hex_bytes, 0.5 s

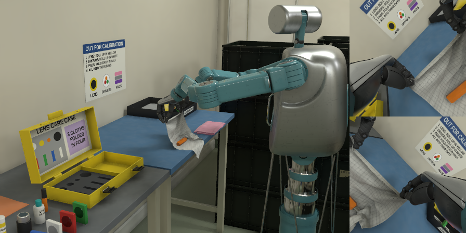R 37 507 2016, -10 99 3, -95 -10 29, 0, tips 17 54 119, 26 47 123, 4 55 125. L -43 507 1829, -9 99 6, 86 10 -50, 0, tips 16 -41 125, 22 -52 126, 6 -48 126. Base. Camera 1462, 0 26 97, 100 -1 0

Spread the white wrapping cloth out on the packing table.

82183A8708497FB807FFF8008008008008008008008008008137C486F7BE7E87F9FFF800800800800800800800800800800800800
